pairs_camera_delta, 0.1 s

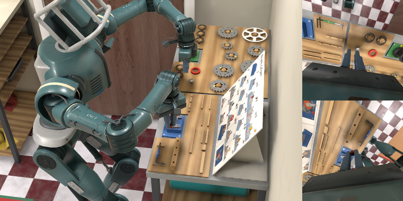R 71 85 1854, 5 74 67, -87 36 -34, 13. L 146 -135 2106, 4 74 67, 18 -67 72, 13. Base. Camera 1428, -5 -74 -67

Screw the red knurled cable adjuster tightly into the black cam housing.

R: position x=-2 y=-17 z=+20 rotation rx=-0.8 ry=-16.0 rz=-14.4 grip=-6 | L: position x=+0 y=+0 z=+0 rotation rx=-0.1 ry=-0.1 rz=+0.0
